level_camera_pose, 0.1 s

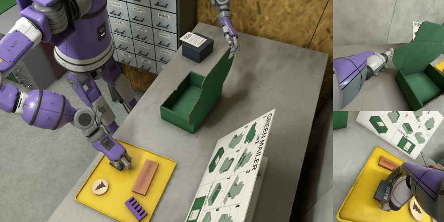R -215 891 504, -1 100 0, 82 1 -57, 50, tips 15 13 124, 24 78 125, 6 79 125, -10 40 63. L 193 764 956, -49 70 -52, -76 -5 65, 0, tips 64 -96 80, 23 -81 104, 5 -84 111, -13 -78 105. Base. Camera 914, -4 77 63, 100 5 0
R446723376499600500582501443050t500500500i500500500m500500500r500500500 L548691489451570448424495565000t500500500i500500500m500500500r500500500 B500500500

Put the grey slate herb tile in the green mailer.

R446715376500600500582500443035t500515498i499492499m500491498r500500498 Lm500501499
